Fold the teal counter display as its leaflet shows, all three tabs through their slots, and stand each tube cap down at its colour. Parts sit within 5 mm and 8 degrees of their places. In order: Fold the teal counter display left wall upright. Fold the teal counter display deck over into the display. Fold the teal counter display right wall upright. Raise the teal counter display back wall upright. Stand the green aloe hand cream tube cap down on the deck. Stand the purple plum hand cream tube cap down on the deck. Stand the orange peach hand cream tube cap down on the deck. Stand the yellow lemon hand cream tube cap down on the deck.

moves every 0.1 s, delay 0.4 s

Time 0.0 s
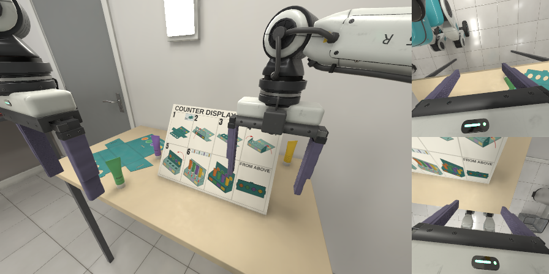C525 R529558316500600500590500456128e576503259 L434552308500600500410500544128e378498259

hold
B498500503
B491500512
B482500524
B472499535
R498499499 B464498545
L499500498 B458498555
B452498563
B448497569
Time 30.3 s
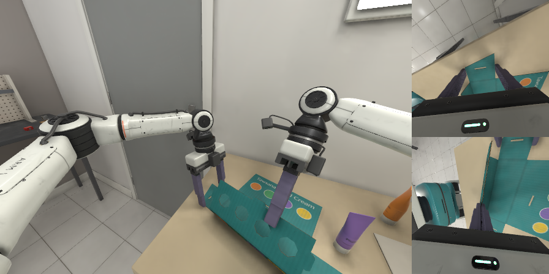C525 R533576305465587465562550561001e591529262 L504601345515598485572500569088e425535326

R514520511507500494500
R511522509505500495500
R507517506503500496500
R502509503
hold
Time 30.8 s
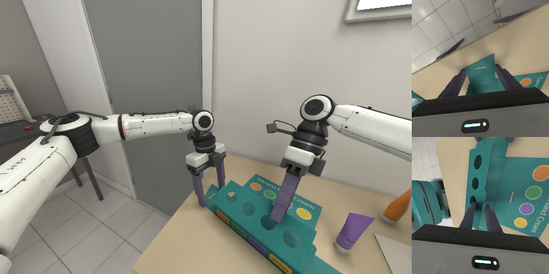C525 R543586314473592473565538565029e590531263 L504602345514598485572500569088e425535326

hold
hold
R499499499501500500494
R498498499501501500500
R499499499500501500500
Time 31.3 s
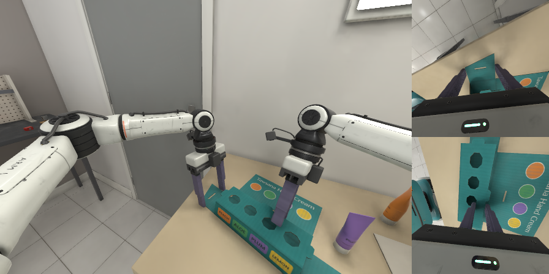C525 R545591315476594475567535566028e590532263 L504602345514598485572500569088e425535326

R499500500
R499501502
R497501503500500500494
R496501504 L500495499499499500500
R496501505 L501489498499498500500
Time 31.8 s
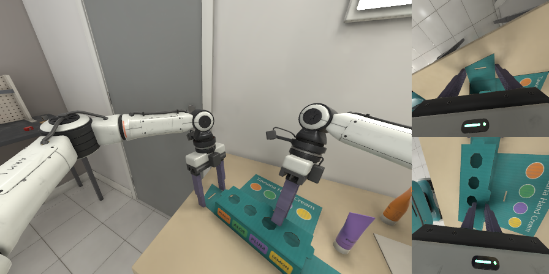C525 R545590315476594476567534566024e591532263 L504602345514598485572500569088e425535326

R497501505 L505483496
R497502505501500500494 L508480493
R497502504 L511480490e505488499
R497501503 L513482488
L514486486
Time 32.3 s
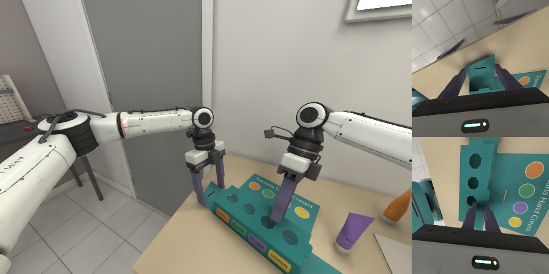C525 R544590317476594475567535565021e589532264 L504597344513598485571501570088e426533326

L514489486500501500500
L511493489504501503500
L508497493508500507500
L507500494509500509500
L506500495509500509500
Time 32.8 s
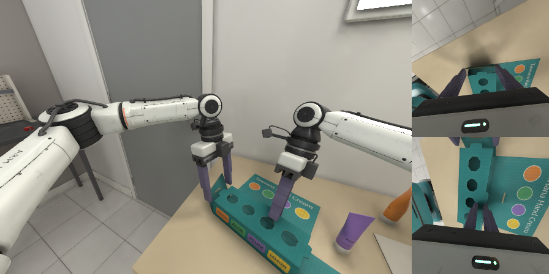C525 R543590318476594476567534566016e588532265 L510589338513598486571501570088e430528326

L504500497505500505500
hold
hold
hold
L502500497502501502500
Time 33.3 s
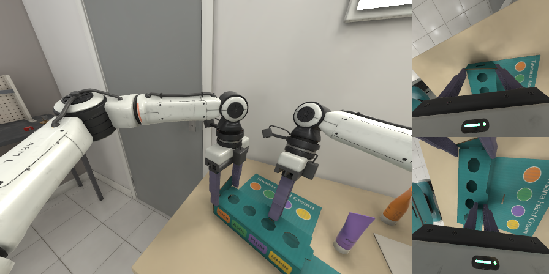C525 R543590318476594476567534566016e588532265 L513588335499600500571500570088e439523326

L503500496504501504500
L502500496
R501499499501500500511
R503491494503500500500e512490491
R508484486506501499535 L501500499
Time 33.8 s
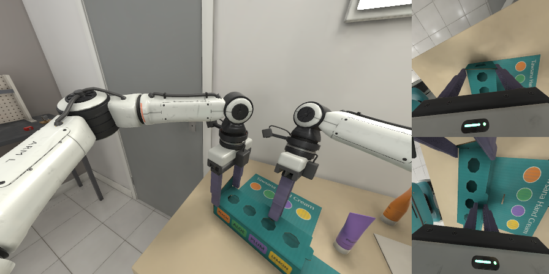C525 R543590318476594476567534566016e588532264 L514588335496600503571501570088e442522325

R514488476509501497500
R518495469511501497527 L500500500501500500512
R519499466512502497500
R519500465513502497526 L500500500
R519500466512501497500e532496453 L504498496500500500500
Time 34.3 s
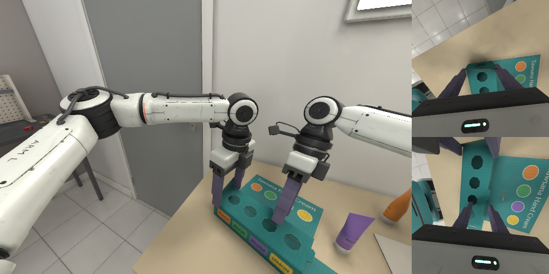C525 R547586311478596484568527568051e598527257 L514588334496600503572501570088e442522325

R518502467511501497515 L508495490500500500490
R514512472509501498500 L511495480500500499478e507492497
R510522480506500499500 L512498470499500497460
R505517489503500499500 L512499464499500496460
L512500464499500496475
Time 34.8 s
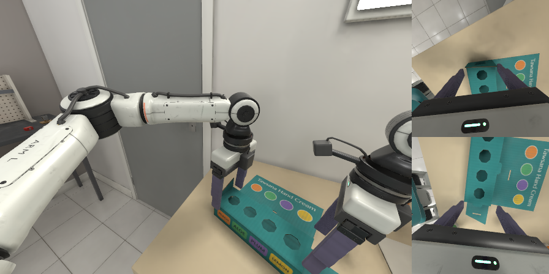C525 R557585293484598509572505570110e617525231 L516587332496600504572500570100e444521325

L507500477
L502500493499500499500
hold
R500500500 L500501500
hold
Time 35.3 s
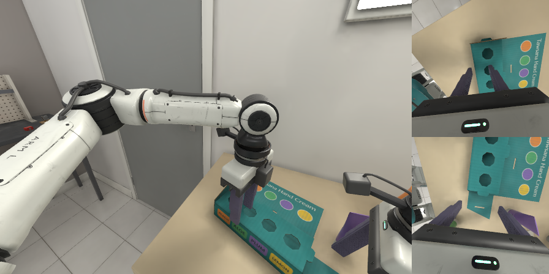C525 R559591287486598515572500569110e621529223 L522586316502600503572496570050e446519324

L500500500
R500503500 L500500500
R500516498500501500500 L501503500500501500500
R500529496500502500500 L502507499500502500500
R501526497 L502511499
R500515499 L501512500
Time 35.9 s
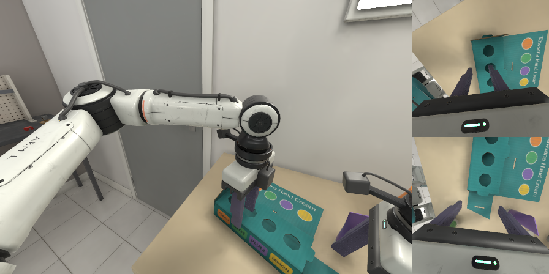C525 R559591287486598515572500569110e621529223 L522587315502600502572497570050e446519324

R500506500 L500507501
R500503500
L500501500
R500503500500500500472 L500501500500500500474
hold
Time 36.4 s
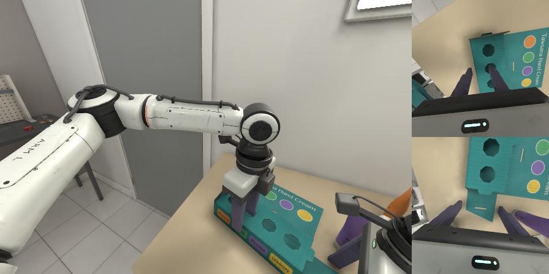C525 R559601286486598515573500568110e622533223 L522591315502600502573497568050e447521325

hold
hold
hold
hold
hold
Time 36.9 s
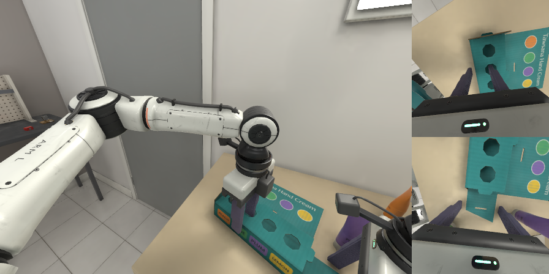C525 R560601286486598515573500568110e622533223 L522591315502600503573497568050e447521325

R499503500500500500493
R499503500500500500504
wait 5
R499497500 L500500500499501501500
R499490500 L500500500498501503500
R497481503e496488504 L500500500498500502500
R494478507
R490479510500500500500
R489482512
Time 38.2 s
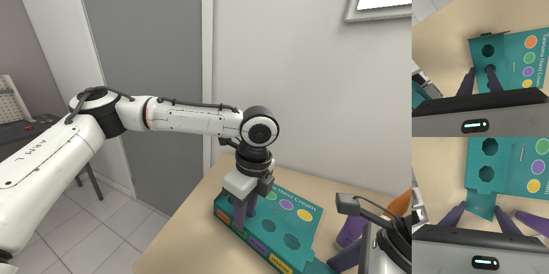C525 R560600286486598515574500568088e622533223 L522591315501600501573498568034e448521325

R488486513
R488490514500501500500
R490495511496501497500
R493498508493501493500
R495500506492501491500 L500501499
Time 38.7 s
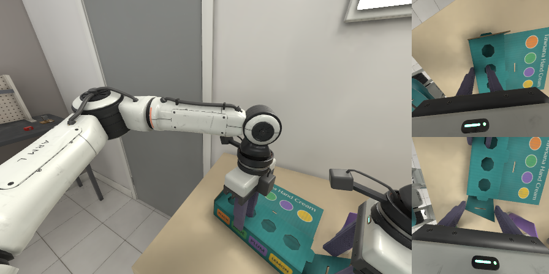C525 R555590291486598515573500568088e618527230 L522591315500600500573500568034e448522325

R496500505492501492500
R498500503495501495500
hold
hold
R498500503498501499500
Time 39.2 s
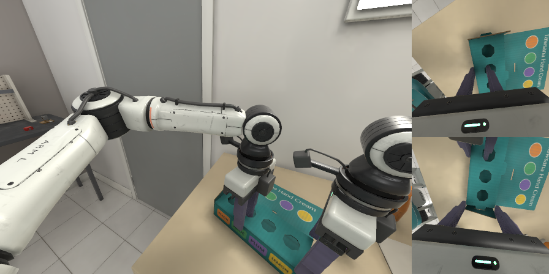C525 R551588295497600503573500569087e608522244 L522591315500600501573500568034e448522325

R496500505496501496500
Re489494509
R498500502500501499524
hold
hold
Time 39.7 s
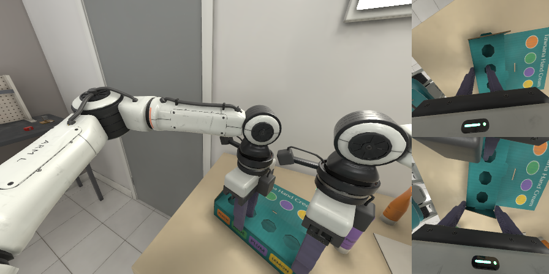C525 R550588296502600497573501569087e604521249 L522591315500600501573500568034e448522325

hold
R501498502501500501516
R504490510506500506500
R509482520510500510500
R519482530507500507500
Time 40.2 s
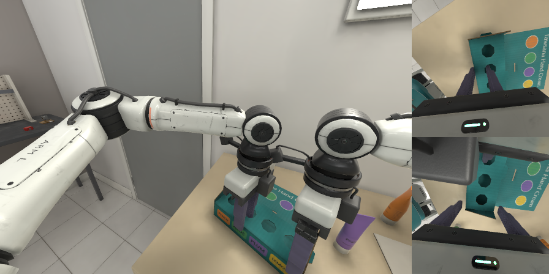C525 R550588297504600496573500568111e602520249 L522591315500600501573499568034e448522325

R529486539
R535494542e493502509
R538503539501500500500e493504510
R537509535e493507511 L499500500502500498500
R532512530 L497500499506500494500
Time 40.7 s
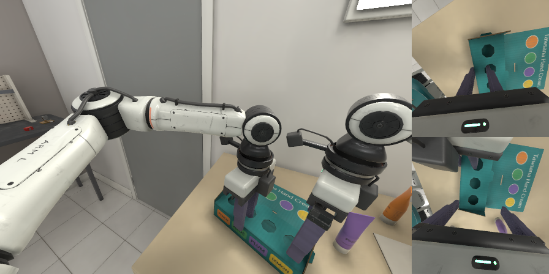C525 R554582305494600506573500568127e607521245 L522591315500600500573500568034e448522325

R520511519 L496499497510500490500e477493499
R508509508 L494498495512500487500e473492497
R500506501 L494499494513500486500
R495504496 L495499494513501487500
R491502491 L497500496507501492500
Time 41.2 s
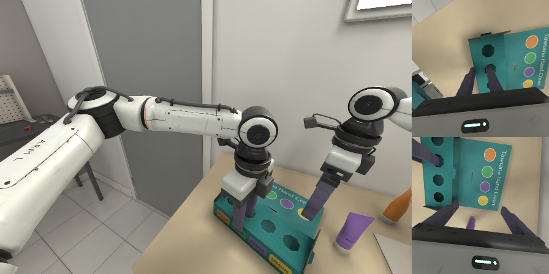C525 R573583325493600506573501568127e603524251 L522591315504600505573494568034e445521325

R488500488 L499500499501500498500
R489495490 L502501502496500504500
R491491492 L503501503492500509500
R493492493 L505501504490500511500
R493496494 L506501506489499512500
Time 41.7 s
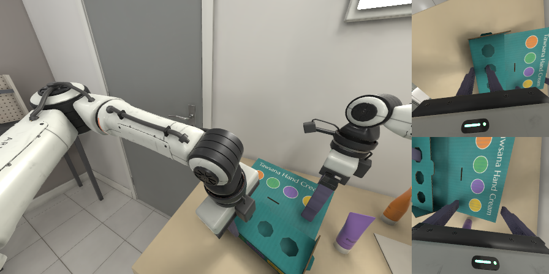C525 R573586325494600506573500568127e604526251 L519591312527593526568463563033e432519324

R492499494 L506502506489499512500
R490498491 L506503505490499511500
R485488486 L505502503494499506500
R479478481e498485496 L503501502
R474477477e498484495
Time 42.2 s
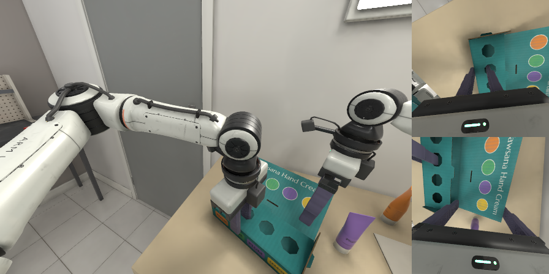C525 R569583320495600507573499568128e605524248 L521591314508599508573489567034e444520325

R475480477498499501469e498487496
R484485484496500504500
R493489494494500506460
R500493500493500507460
R503496503493500507460
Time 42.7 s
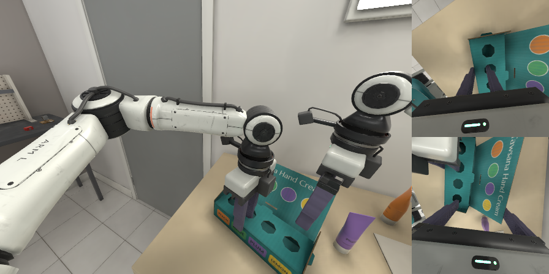C525 R559574312495600507573499568128e605517246 L522592315499600500574501568033e448521325

R505498505493500507460
R507500507494500506460
R508501508495500505460
R507502507497500504460
R505502505499500502468
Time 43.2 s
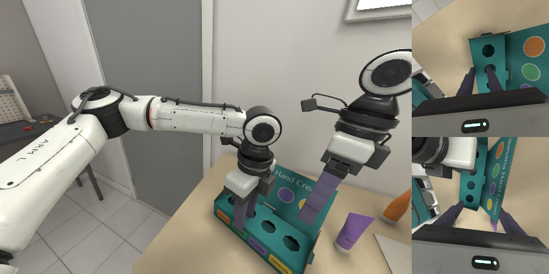C525 R557569309485599498573513567090e604518247 L522592315500600500573500568033e448521325

R503501503
R500501501501500499500 L501501501
R498502498502500498500
R494501495504500495500 L501501501
R491500492507500492500
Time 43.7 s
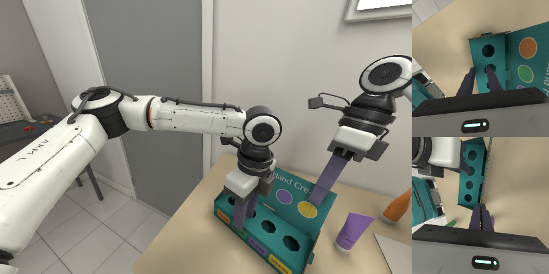C525 R560570313476597490571524566001e602522251 L522592315500600500573500568033e448521325

R491501491508500492500
R491501492506499493500e502489492
R495502496503499496500
R497502498501500499500
hold
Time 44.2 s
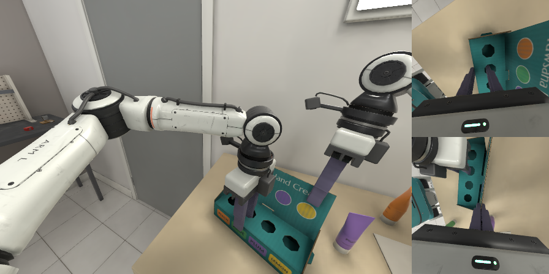C525 R558569311485599498573512567001e604519247 L522592315500600500574500568033e448521325

hold
R496502496502500498500
R493502493504500495500
hold
R498503498500500500525 L501501501500500500513
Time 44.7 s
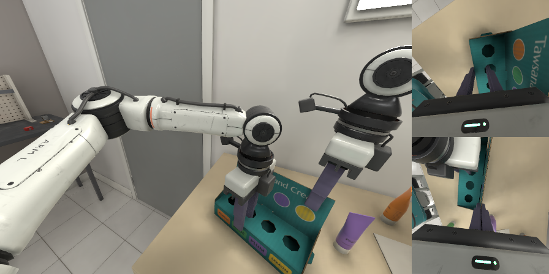C525 R556569309491600504574504568001e604516246 L522592315499600500573500568033e448521325

hold
hold
R499503499
hold
hold
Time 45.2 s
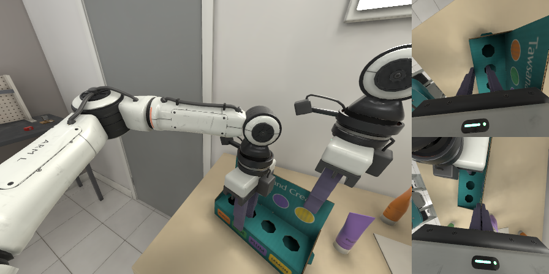C525 R555569307496600508574498567001e604514245 L522592315499600500574500568033e448521325

R500496500 L500497500
R500476500 L500489500e499491497
R500457498500497499503 L500478500
R501464483500485498500 L500464500
R502484467499472497500e510494484 L499455501
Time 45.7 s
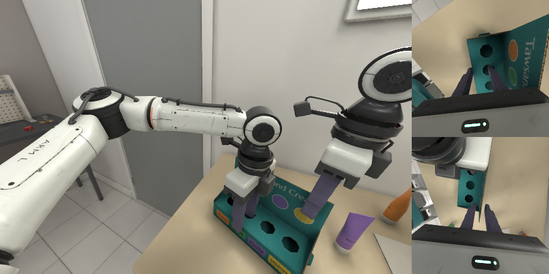C525 R554570307495600507574499567026e604515245 L522592316499600500573500568046e448521325

R504499458499464497500 L494457506
R503505455499461497505 L487466514500500500497
R503511455499460498500 L477479526
R503514454498460498503 L469490534e472500500
R503515454498460498500 L465494537
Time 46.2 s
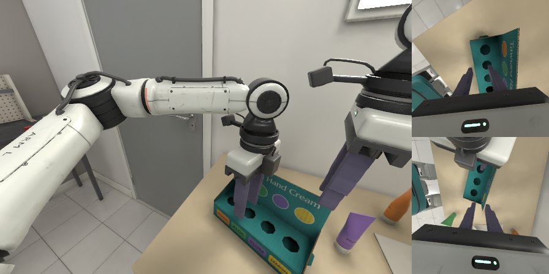C525 R555556297496600506551497586029e606510239 L522574316500600500573500568046e447513322

R503515455498460498503e515514481 L465493537
R504515455497460497500e514512481 L465494537
R504514458497463497500e511510483 L465494537501499501497
R502509473498478499500e507508489 L465494537
R500503490499493500500 L468494535
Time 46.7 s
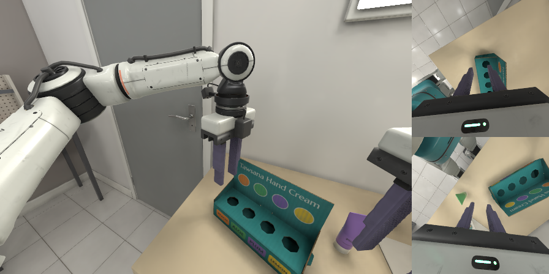C525 R556562272498600503478497597040e617518228 L507565332500600500573500568043e433513322

R500501499499499500500 L480497522
R500500501
L500499500
hold
hold
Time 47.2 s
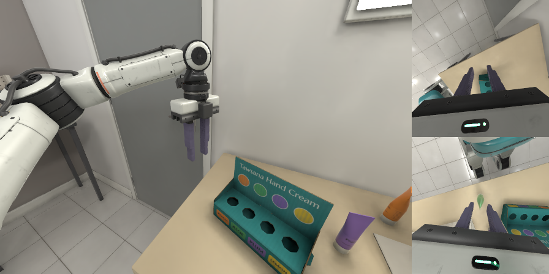C525 R557567258500600501439500579040e620522223 L490562350500600500573500568040e424515321

hold
R500513500
R500525500
R500530499
R500527499
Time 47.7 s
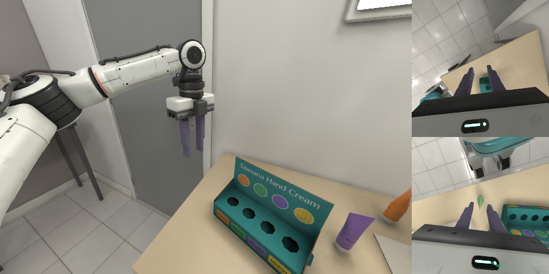C525 R557567258500600500439500579040e620522223 L489562352500600500573500568040e424516321

R500517499
hold
hold
R499499500500500500474
hold
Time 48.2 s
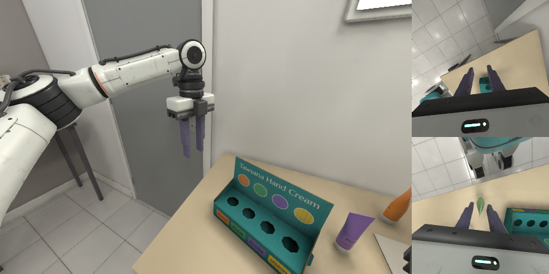C525 R557579258500600500439501579040e621528223 L489562352500600501573500568040e424516321

hold
hold
hold
hold
hold
R500500500500500500495
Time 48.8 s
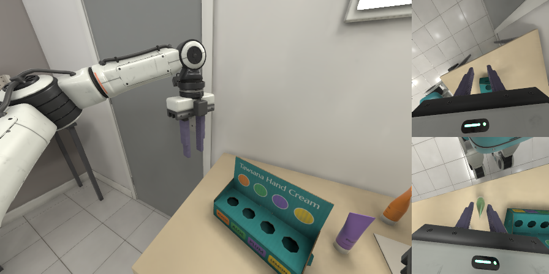C525 R557580258500600500439500579032e621528223 L489562352500600501573500568040e424516321

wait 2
R498483506500503500500
R494465513500508500500e490477511
R489461522500515500500
R486466528500520500500e480469519
R485469531500521500500e477466517
R484470533501522500500e476470517
R483475535501524500500e475477521
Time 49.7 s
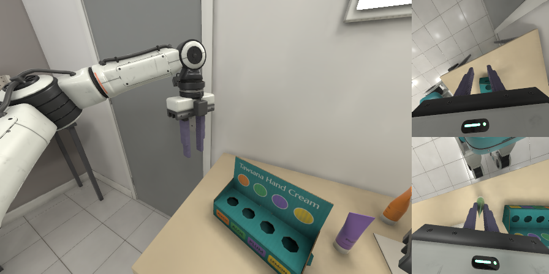C525 R555570262500600500446500584018e617521228 L489562352499600501573500568040e424516321

R482483537501526500500e473481522
R481492540501528500500 L500501500
R479500542501529500500
R479506543501529500500
R480510542501528500500
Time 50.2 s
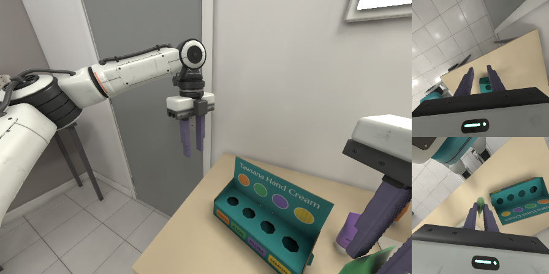C525 R547554280500600499487501599018e603506239 L489562352500600501573500568040e424516321

R480514542501528500500e469499523
R480516541501528500500e467501522
R480517541501528500500e466505522
R481516538501526500500
R488510524501516500500
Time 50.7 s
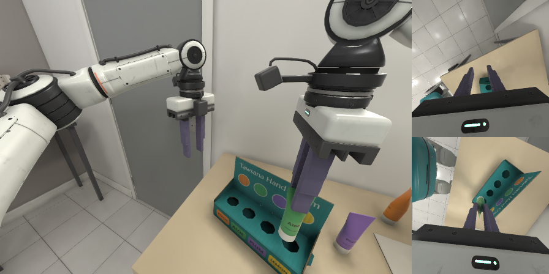C525 R536556303500600499540501592018e586503253 L489562352499600501573500568040e424515321

hold
hold
R501500499501500500500
hold
hold
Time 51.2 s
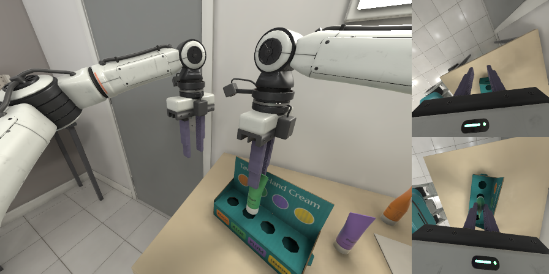C526 R527563320500600499573501568018e573506262 L489562352500600501573500568040e424515321

R500500500
hold
R499501500
R497505500
R495510499
R497512499
R499510500
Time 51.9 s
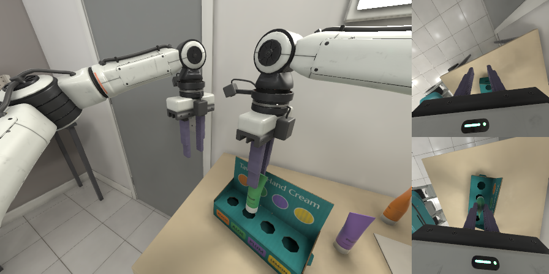C525 R527563320500600500574500567018e573506262 L489562352500600501573500568040e424516321

R500506500
hold
hold
hold
R500519500
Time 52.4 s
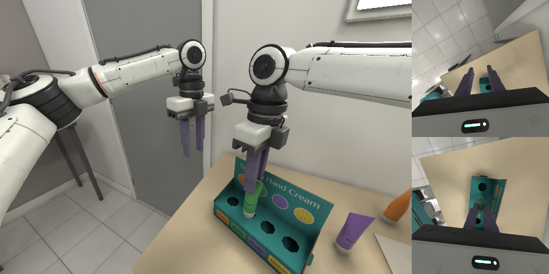C525 R526568320500600500574500567018e574507262 L489562352500600501573500568040e424516321

R500535500e507512504
R501529500e505509503
R500513500500500500514
hold
hold
R500501500
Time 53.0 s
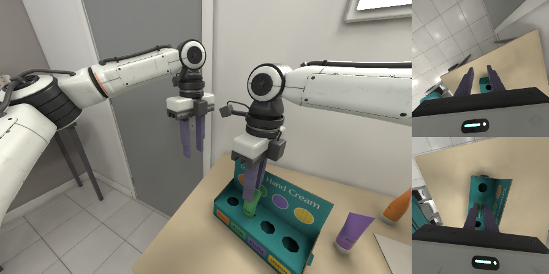C525 R526578320500600500574500567018e576511264 L489562352500600501573500568040e424516321

hold
hold
hold
hold
R500496500
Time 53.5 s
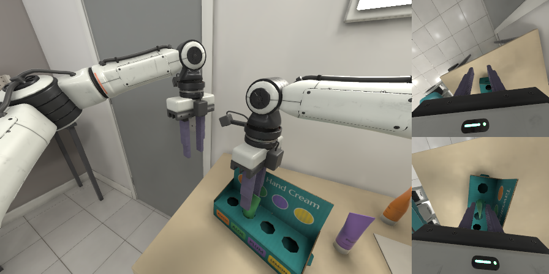C525 R526580320500600500574500567032e576512264 L489562352500600501573500568040e424516321

R500479500
R501461500
R506454498500498500500e495482492
R512457496500496500500e499482490
R523468494500494500500e510488488
R533480491499492500503e521494486
R541491489499490500500e529499485
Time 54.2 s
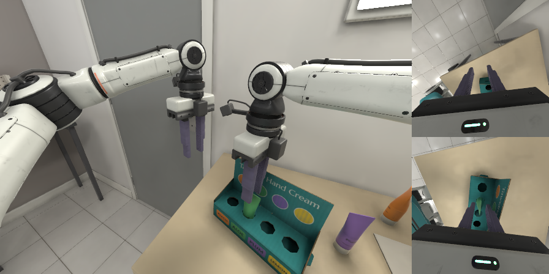C525 R527568320500600500574500568032e574507262 L489562352500600501573500568040e424516321

R545497488500488500504e534503482
R546500487500488500500e534506481
R546501487500488500500e531506481
R546502488499488500500e529507480
R546505488499488499503e527509481
